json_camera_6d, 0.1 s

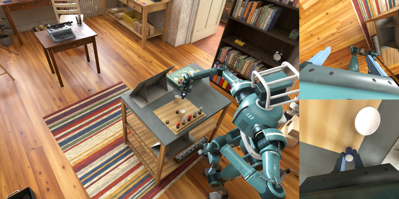R 314 -37 1819, -6 71 70, -94 -28 21, 24. L 353 374 1176, -5 71 70, 1 -70 71, 110. Base. Camera 1282, 5 -71 -70
{"right": {"position": [0.314, -0.037, 1.819], "rotation": [-0.346, 0.648, -0.678, -0.936, -0.282, 0.209], "gripper": 0.024}, "left": {"position": [0.353, 0.374, 1.176], "rotation": [-0.999, -0.046, -0.025, 0.014, -0.700, 0.714], "gripper": 0.110}, "base": [0.000, 0.000, 0.000]}

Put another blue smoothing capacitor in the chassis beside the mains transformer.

{"right": {"position": [0.314, -0.043, 1.814], "rotation": [-0.347, 0.648, -0.678, -0.936, -0.282, 0.209], "gripper": 0.020}, "left": {"position": [0.353, 0.374, 1.176], "rotation": [-0.999, -0.045, -0.025, 0.014, -0.700, 0.714], "gripper": 0.110}, "base": [0.000, 0.000, 0.000]}
